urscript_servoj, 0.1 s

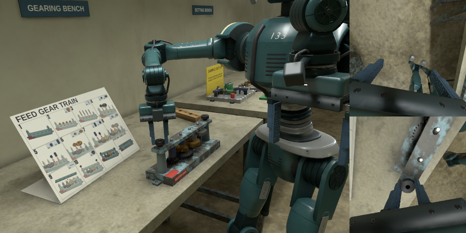R joints 89 35 -98 105 -93 82 1, 435 -117 144, 0 1 -100, -94 35 0, 31. L joints -11 118 13 114 -64 80 -141, 369 381 290, 0 0 -100, 19 -98 0, 110. Torso joints 484. Base. Camera 746 684 492, -40 -87 -30, -90 44 -6
servoj([1.5564, 0.6132, -1.7037, 1.8339, -1.6182, 1.4324, 0.0112]) # right
rq_move(184) # right
servoj([-0.1925, 2.0583, 0.2313, 1.9846, -1.1255, 1.3980, -2.4668]) # left
rq_move(0) # left
set_torso([0.484])
set_base([0.000, 0.000, 0.0000])

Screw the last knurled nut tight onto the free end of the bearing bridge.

servoj([1.5453, 0.6138, -1.6998, 1.8377, -1.6305, 1.4328, 0.4695]) # right
rq_move(254) # right
servoj([-0.1953, 2.0576, 0.2304, 1.9858, -1.1276, 1.3949, -2.4659]) # left
set_torso([0.485])
set_base([0.000, 0.000, -0.0002])
